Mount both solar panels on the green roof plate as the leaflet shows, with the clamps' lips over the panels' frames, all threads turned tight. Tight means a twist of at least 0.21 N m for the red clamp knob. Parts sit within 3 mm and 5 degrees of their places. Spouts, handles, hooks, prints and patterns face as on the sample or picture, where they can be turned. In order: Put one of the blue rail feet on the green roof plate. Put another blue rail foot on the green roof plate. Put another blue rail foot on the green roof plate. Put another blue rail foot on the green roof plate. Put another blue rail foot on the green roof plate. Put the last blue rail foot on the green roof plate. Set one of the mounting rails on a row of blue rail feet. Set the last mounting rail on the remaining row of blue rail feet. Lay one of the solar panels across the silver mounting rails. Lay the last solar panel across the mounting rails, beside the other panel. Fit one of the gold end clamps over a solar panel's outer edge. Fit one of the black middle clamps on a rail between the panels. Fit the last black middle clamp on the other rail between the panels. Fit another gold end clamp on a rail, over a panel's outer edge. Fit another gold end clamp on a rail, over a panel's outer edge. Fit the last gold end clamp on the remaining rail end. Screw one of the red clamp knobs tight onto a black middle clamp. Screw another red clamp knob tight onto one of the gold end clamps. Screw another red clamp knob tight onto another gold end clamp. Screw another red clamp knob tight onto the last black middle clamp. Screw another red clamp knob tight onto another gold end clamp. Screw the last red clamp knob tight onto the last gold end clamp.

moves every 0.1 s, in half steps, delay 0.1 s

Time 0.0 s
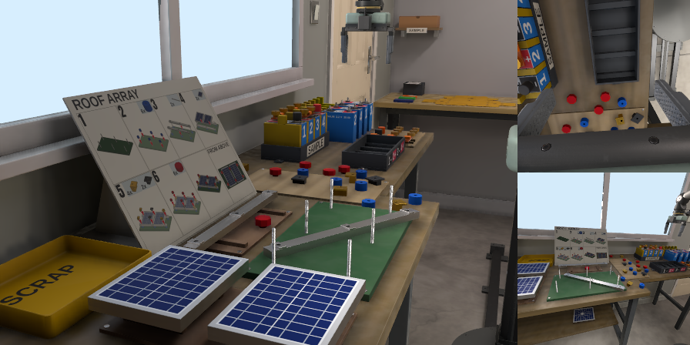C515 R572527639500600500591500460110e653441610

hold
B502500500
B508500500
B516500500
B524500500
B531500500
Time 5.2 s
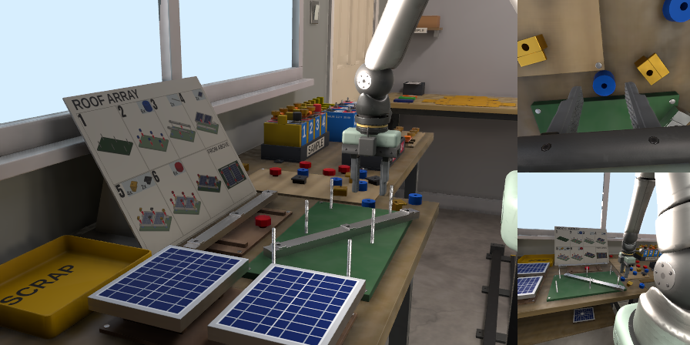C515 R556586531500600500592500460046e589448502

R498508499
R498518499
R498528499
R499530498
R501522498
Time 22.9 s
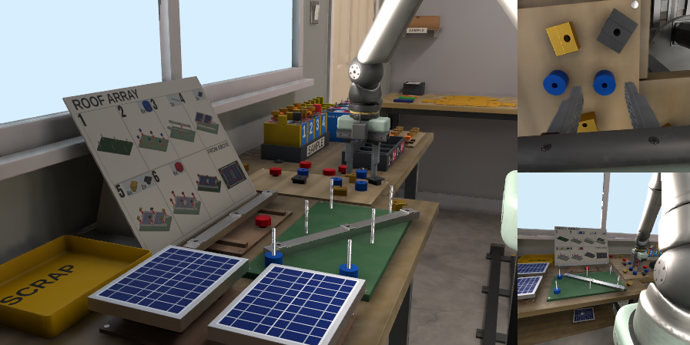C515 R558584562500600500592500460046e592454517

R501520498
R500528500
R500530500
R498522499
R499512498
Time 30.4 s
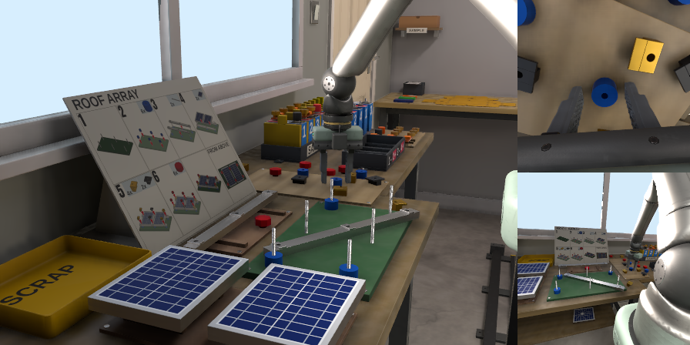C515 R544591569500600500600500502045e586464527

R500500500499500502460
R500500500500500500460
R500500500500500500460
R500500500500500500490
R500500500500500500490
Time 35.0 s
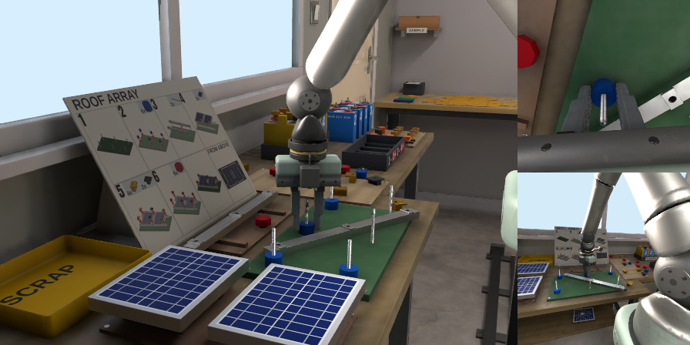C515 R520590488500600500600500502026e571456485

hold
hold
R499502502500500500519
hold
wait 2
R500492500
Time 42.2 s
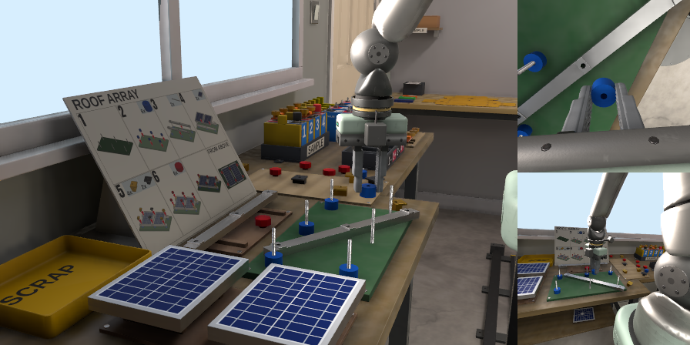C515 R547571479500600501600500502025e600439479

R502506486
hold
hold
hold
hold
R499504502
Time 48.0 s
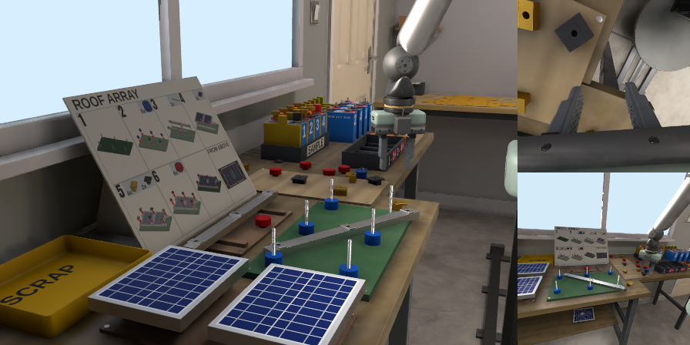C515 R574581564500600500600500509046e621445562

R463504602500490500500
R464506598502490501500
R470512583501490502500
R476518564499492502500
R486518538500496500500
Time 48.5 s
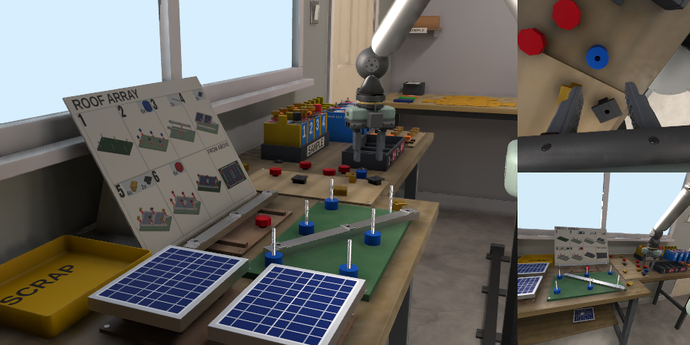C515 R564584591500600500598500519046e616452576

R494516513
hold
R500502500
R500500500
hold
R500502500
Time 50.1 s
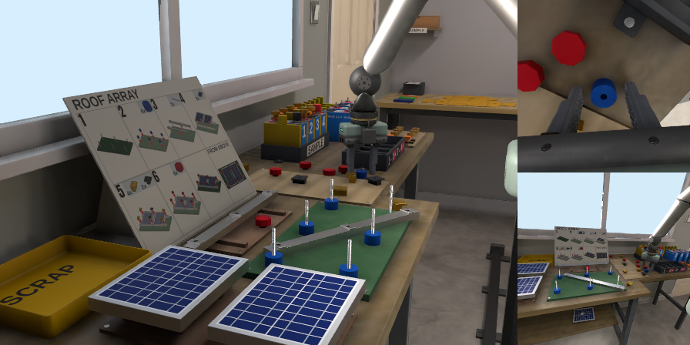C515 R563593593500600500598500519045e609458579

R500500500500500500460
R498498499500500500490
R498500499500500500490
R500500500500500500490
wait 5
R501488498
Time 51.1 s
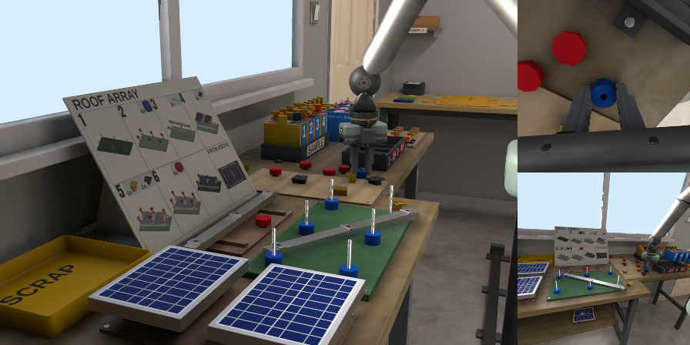C515 R563593593500600500598500519026e609458579

R500476494
R499462477500498500500
R499456454500494500500
R501462423500492500500
R498472399500490500500
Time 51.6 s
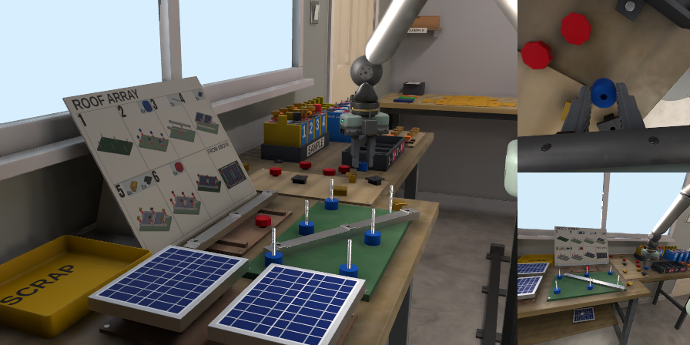C515 R563584585500600500598500522026e615451572

R497476386500490500500
R498478384500490500500
R497480386500490500500
R498480384500488500500
R498478384498488499500
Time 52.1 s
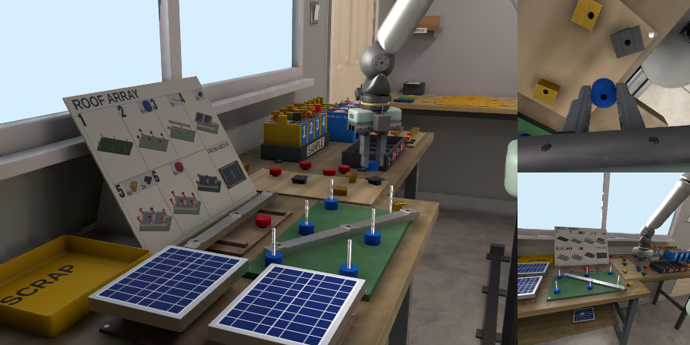C515 R563578554500600501595500532026e617446556

R500478385498490499500
R498480384500490500500
R497480386500490500500
R496486396500490500500
R500492410498492499500
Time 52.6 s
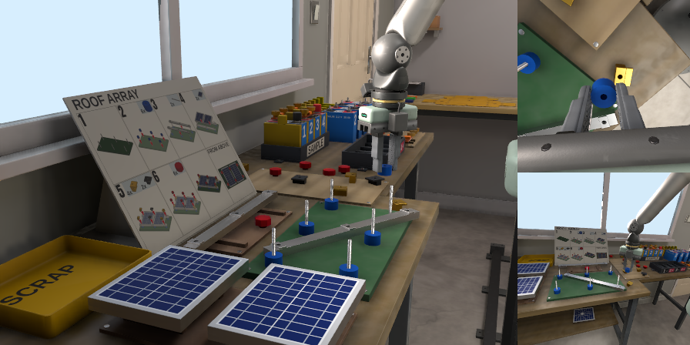C515 R563572523500600501591500541026e618445544

R500500439498494499500
R499506470
R499504489
hold
R500500500
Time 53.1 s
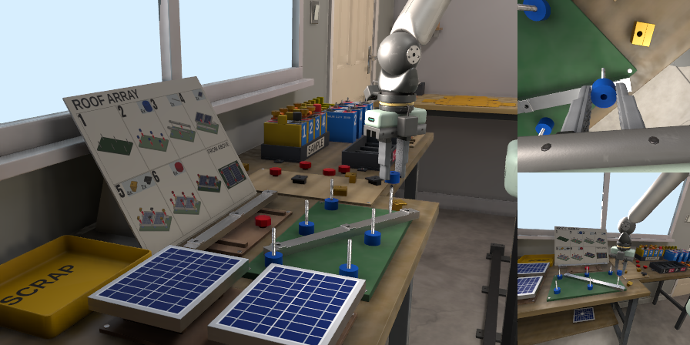C515 R563573511500600500590500544026e616446540

hold
hold
R500504500
R499510502
R499520502
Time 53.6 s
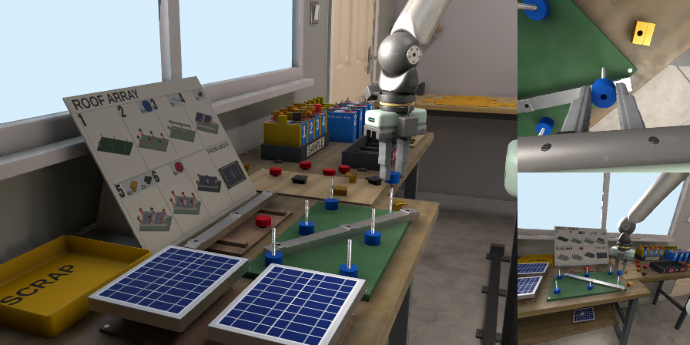C515 R563574511500600500590500544026e616447540

R500528500
R500540500
R500552500
R498554499
R500550500
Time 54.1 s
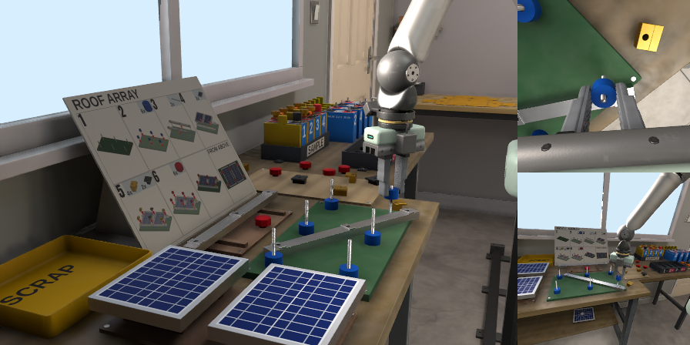C515 R563584511500600500590500544026e608452538

R500534500
R500518500
R500506500
hold
hold
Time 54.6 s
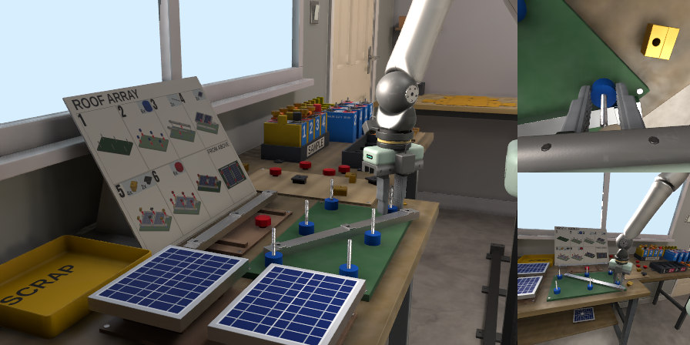C515 R563590511500600500590500544026e605455536

R500502500500500500520
hold
hold
hold
R500492500
R500478500
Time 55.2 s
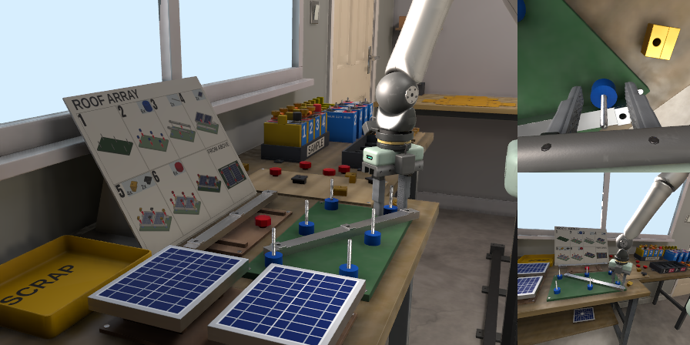C515 R563590511500600500590500544046e605455536

R500456500
R500432500
R500424500
R500434500
R501458498
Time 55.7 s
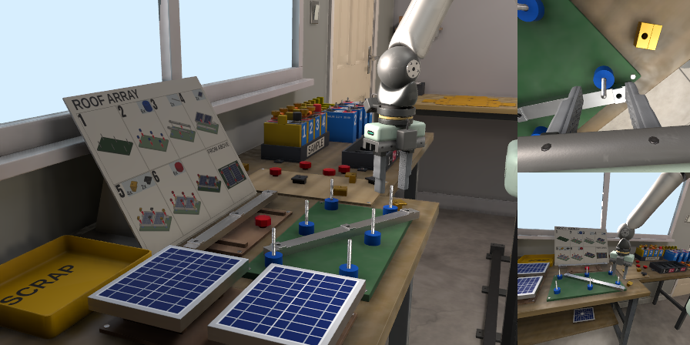C515 R563575511500600500590500544046e616447540

R500482500
hold
hold
hold
B503500500
B512500500
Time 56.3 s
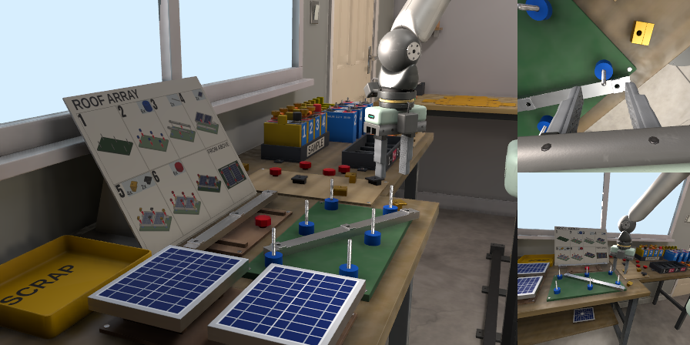C515 R563571511500600500590500544046e617446540

B524500500
B537500500
B547500500
B555500500
B560499500
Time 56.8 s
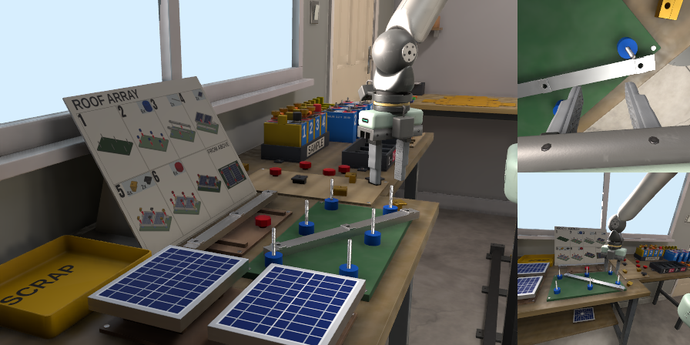C515 R556571495500600500590500544046e609446521

R500500500 B563499500
B563500500
B559500500
B553500500
B545500500
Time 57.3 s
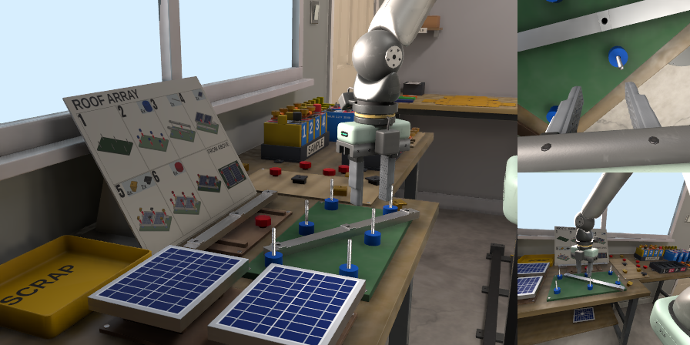C515 R542571464500600500590500544046e595446491

B535500500
B523500500
B510500500
hold
hold
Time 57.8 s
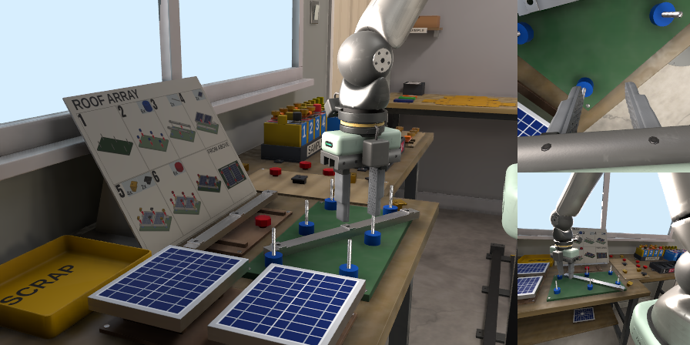C515 R537571451500600500590500544046e591446481

hold
hold
R501500509500512500500
R502502521500526500500
R503502539500546500500
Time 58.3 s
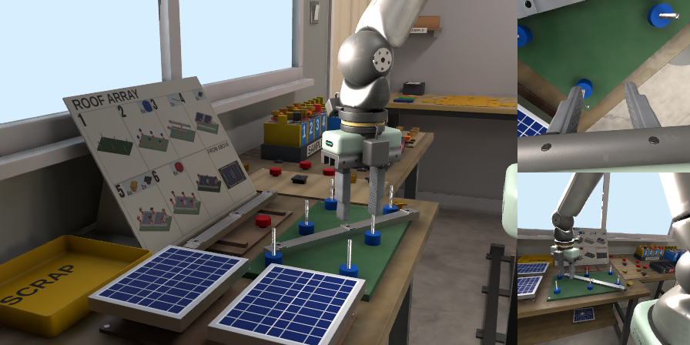C515 R537571453500600500592500538046e592446481

R503502553500562500500
R504502562500572500500
R505504564500578500494
R503504564500580500500
R505504564500578500500
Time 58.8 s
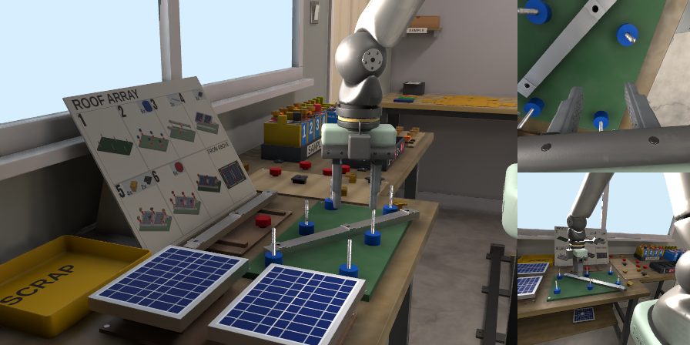C515 R538572468500600500597500476040e595444483

R505510564500576500500
R504520562500574500500
R503536551501560498500
R502546536501544498500
R502540520502526501500
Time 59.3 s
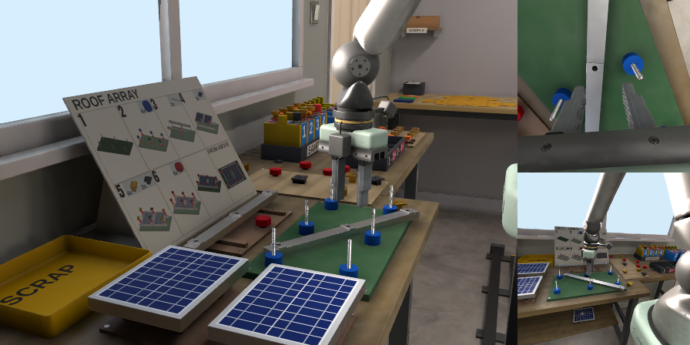C515 R539578484500600500562499422040e590446484

R501526509
R500512500500502500500
hold
R500500500
hold
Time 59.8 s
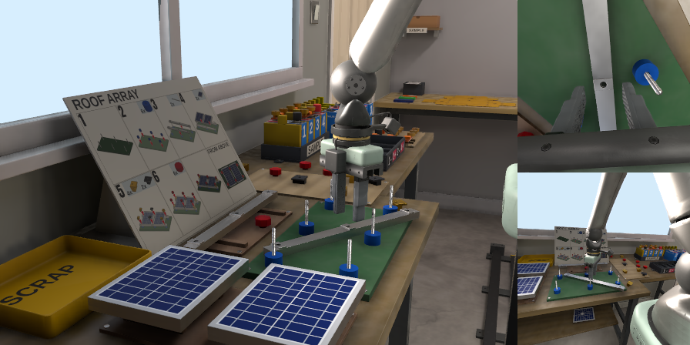C515 R539583486500600500556500417040e587448484

hold
R500510500
R500520500500498500500
R500530500
R500532500
R500526500
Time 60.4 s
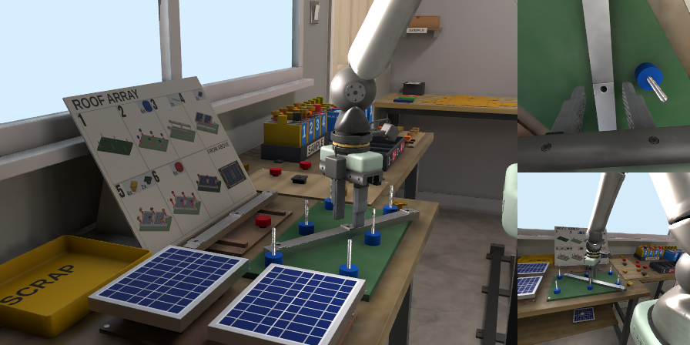C515 R539589486500600500556500417040e583451484

R499514502
R500506500
hold
R500500500
R499500502500500500460
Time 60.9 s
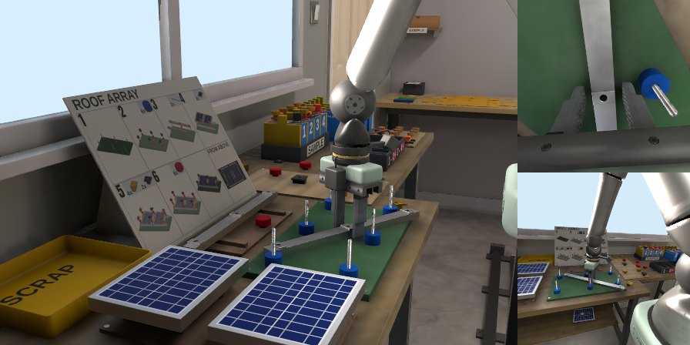C515 R539591486500600500556500417040e581452484

hold
hold
hold
hold
hold
R500486500
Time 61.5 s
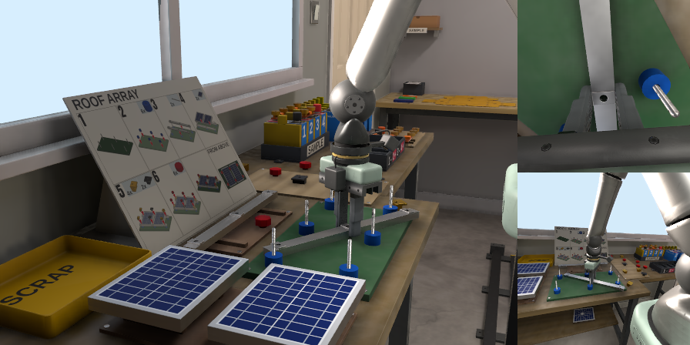C515 R539591486500600500556500417024e581452484

R501470498
R503444497500498500500
R506422495500492500500
R509418492500484500500
R513434485500476500500
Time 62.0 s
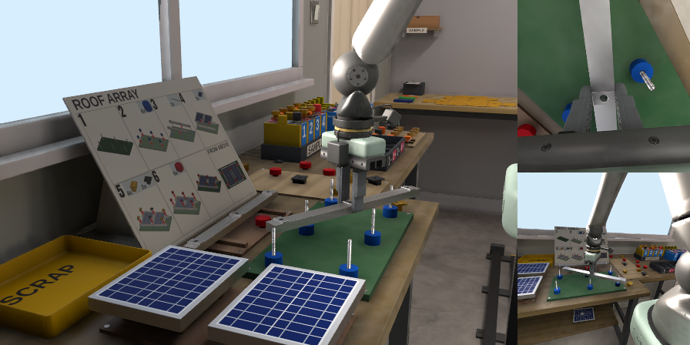C515 R540575485500600500562500421024e594444485

R517462480500470500500
R522486477500464500500
R522498477500462500500
R520502477500462500500
R519506479500464500500
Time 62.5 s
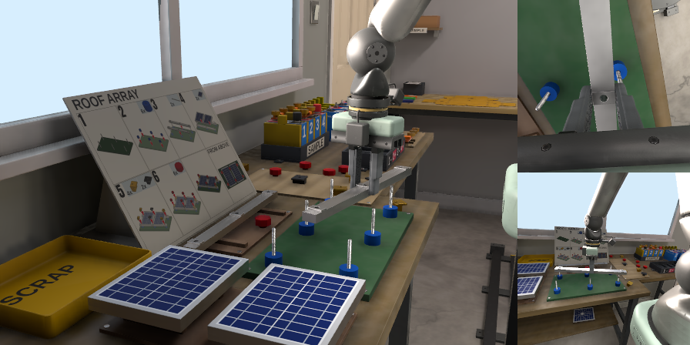C515 R545571479500600500584500446024e601441484

R516510482500470500500
R512512489500482500500
R506512494500492500500
R501506496500496500500
hold
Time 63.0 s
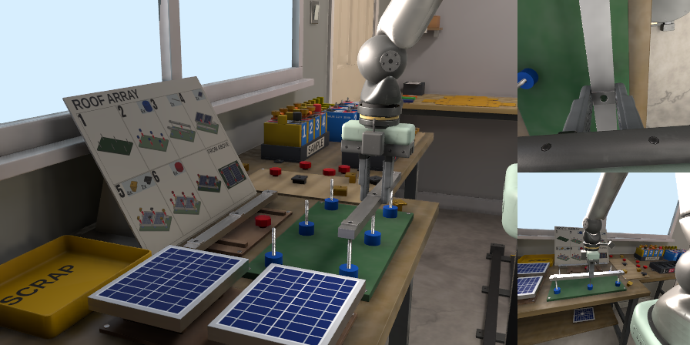C515 R548573476500600500592500460024e601441484

hold
hold
R499504502
R499510502
R500516500
R502522501
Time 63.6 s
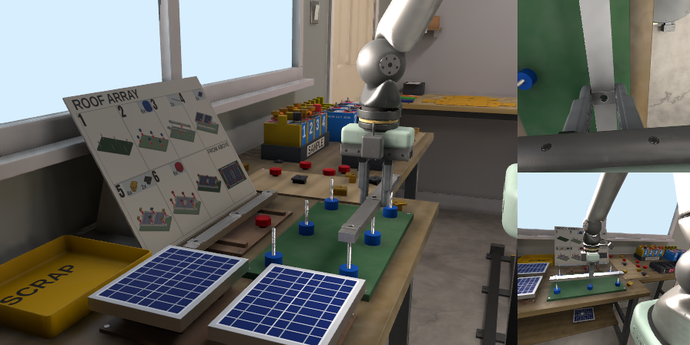C515 R548576476500600500592500460024e599442484

R502530501
R500536500
R500536500
R500532500
R500522500
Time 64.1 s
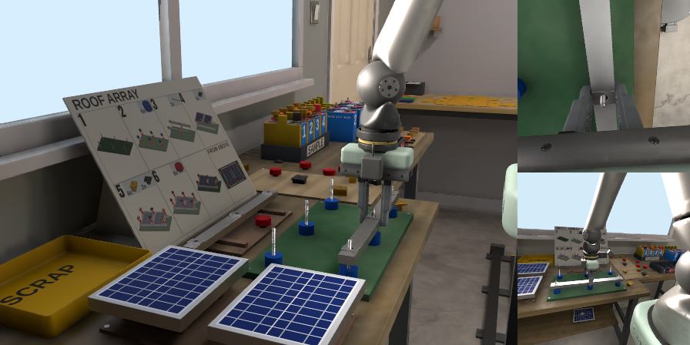C515 R548585476500600500592500460024e590446483

R500514500
hold
hold
R500502500500500500516
hold
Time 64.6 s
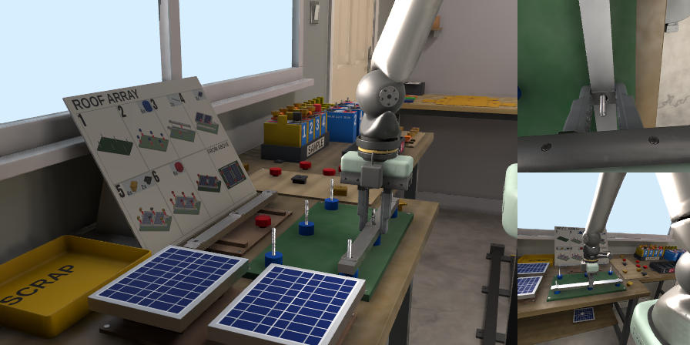C515 R548587476500600500592500460031e589447483

hold
hold
R500496500
R500488500
R500474500
R496450501
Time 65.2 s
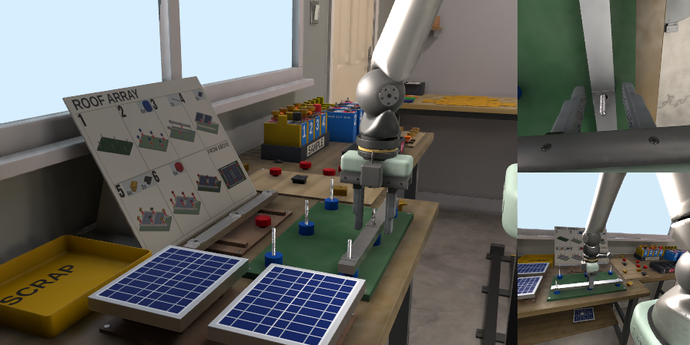C515 R548585476500600500592500460040e591446483

R488432505
R468436515
R444450527
R419474538
R405494544500500500491
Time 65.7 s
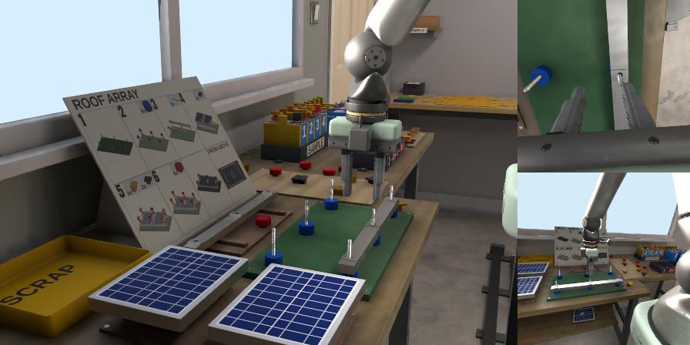C515 R536570481500600500592500460040e596443486

R396504547
R396506547
R396512547e430548531
R396520547e430556531
R399526549
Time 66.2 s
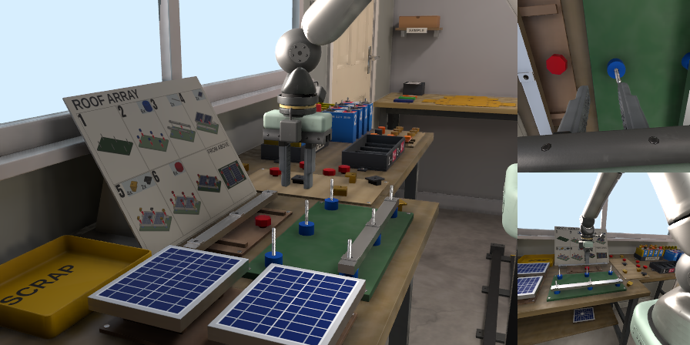C515 R510572493500600500592500460031e577456493

R403530544
R420534536
R442538526
R469530513
R488522507
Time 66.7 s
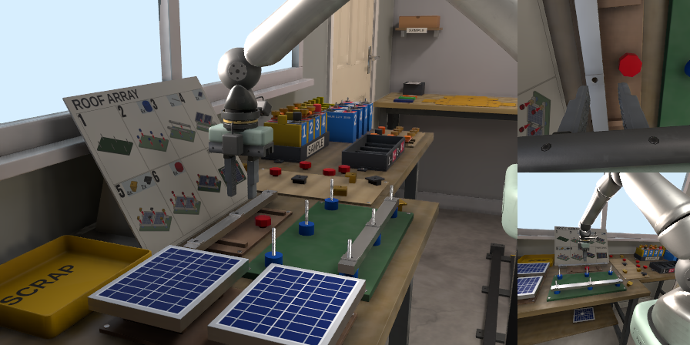C515 R489581502500600500592500460031e563471497

R498510501
hold
hold
hold
R500510500
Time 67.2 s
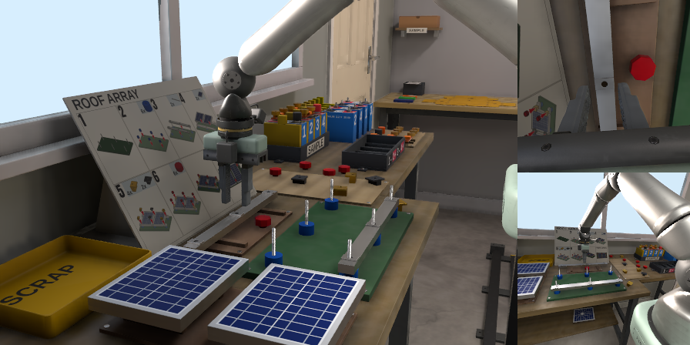C515 R488583502500600500592500460031e562472497

R502522501
R502532501
R500534500500502500500
R500526500
R501514498
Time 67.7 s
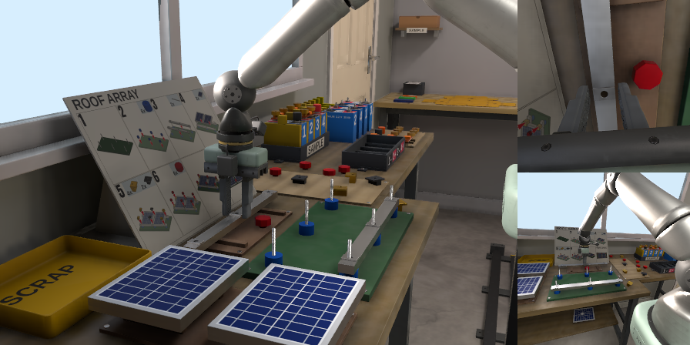C515 R488590503500600500591500459031e559475497

R501506498
R500502500
R500500500500500500469
hold
hold
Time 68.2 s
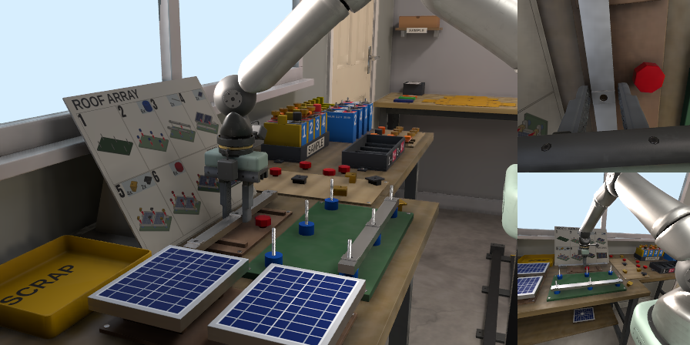C515 R488591502500600500591500459023e559476497

hold
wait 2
R500488500
R505472497
R524454489
R549444477
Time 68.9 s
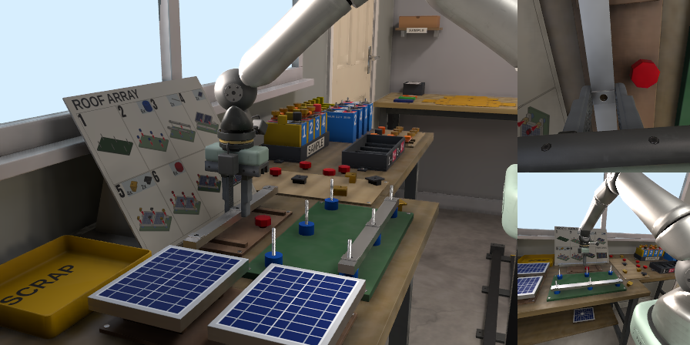C515 R491585501500600500591500459024e562471496

R576444465
R595450456
R602460454
R594470458
R570488469
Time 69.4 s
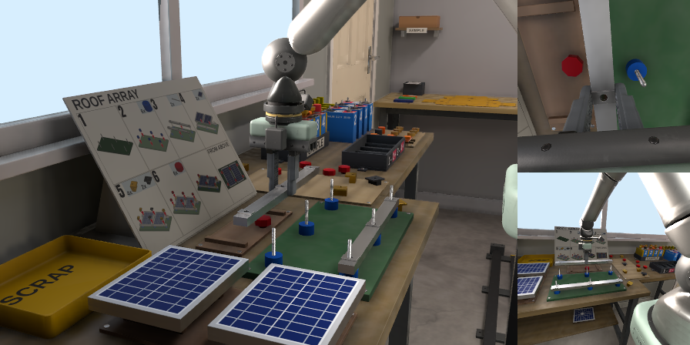C515 R515573491499600500591501459024e581452490

R541500481
R519504491
hold
hold
hold
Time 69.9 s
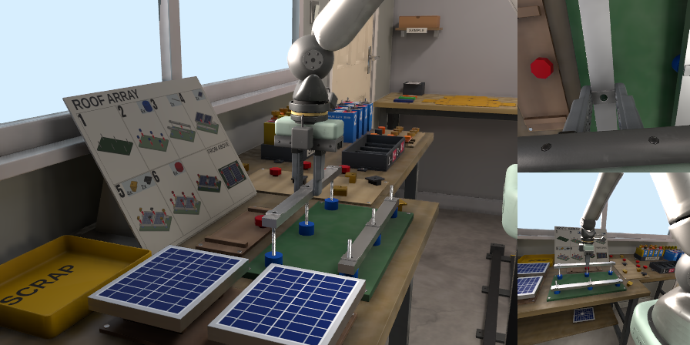C515 R521573488500600500591500459024e584450489

hold
R498504499
R498510499
R500516500
R500522500
R500530500
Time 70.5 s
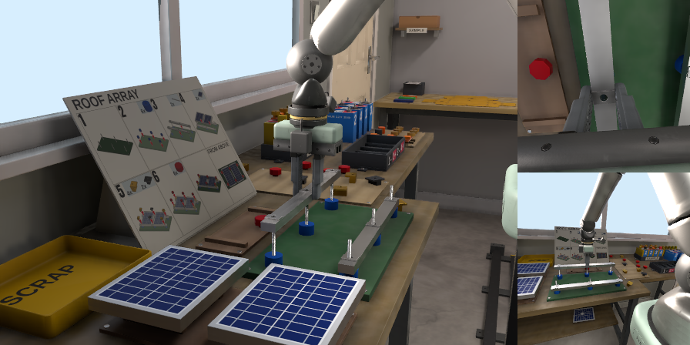C515 R520576488500600500591500459024e582452489

R500536500
R502536501
R501534498
R501524498
R500514500
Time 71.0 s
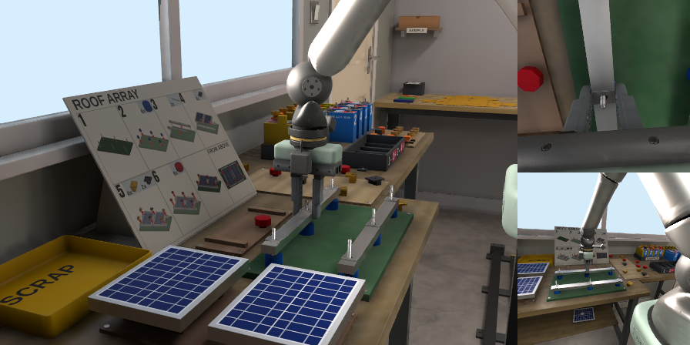C515 R520586488500600500591500459024e576456489

hold
hold
R500502500500500500510
R500502500500500500507
hold
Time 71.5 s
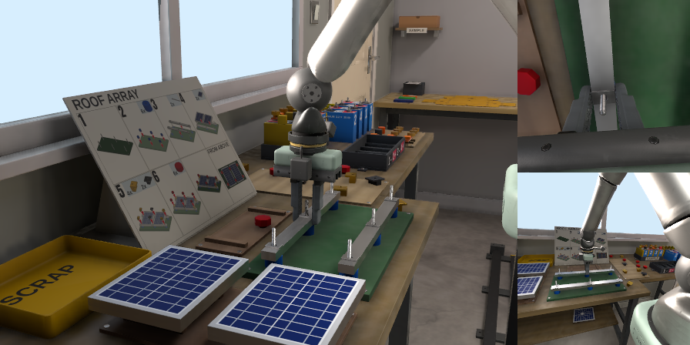C515 R520587488500600500591500459034e576457489

hold
R500492500
R500480500
R501460496
R500438492501500502500
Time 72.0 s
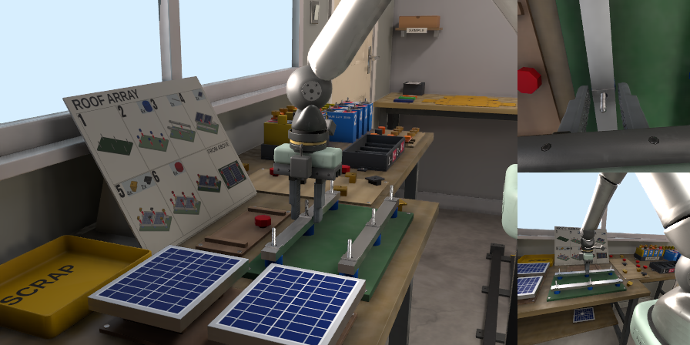C515 R521584488500600500591500459031e579454489

R502430473505500510514
R503436449509500519500
R502450425513500527517
R502468411517500534500e557472432
R503478401518500537517e549482427
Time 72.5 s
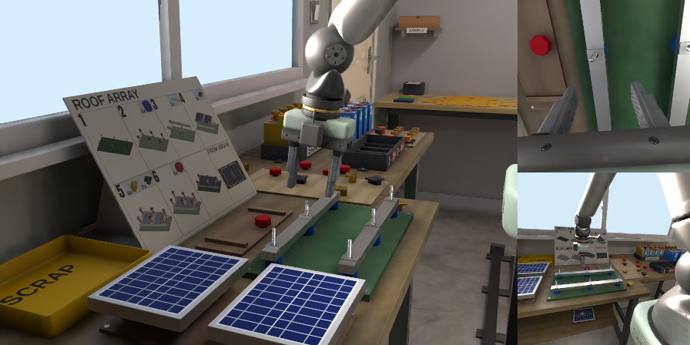C515 R521568475483598508590519460061e595444477

R503482401518500537500e543490427
R505484403518502537514e537498428
R505484403516500536500e533504426
R505484403516500536504e529512419
R504490399517500539500e524524409
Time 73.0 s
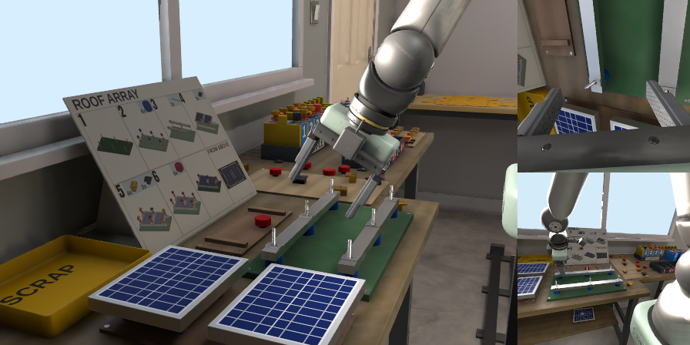C515 R523563448451584522577554466096e605444457

R504498392519500541500
R506504393517500541500
R508510394517500541500
R507516395517500539500
R509520396517500539500
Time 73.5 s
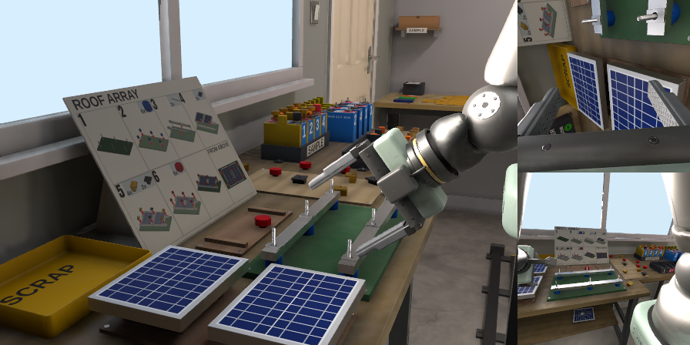C515 R525564420424555534550583478096e610459428

R510524405516500536500
R509528417515500532500
R505524443510500522500
R504516468505500512500
R502506486503500505500
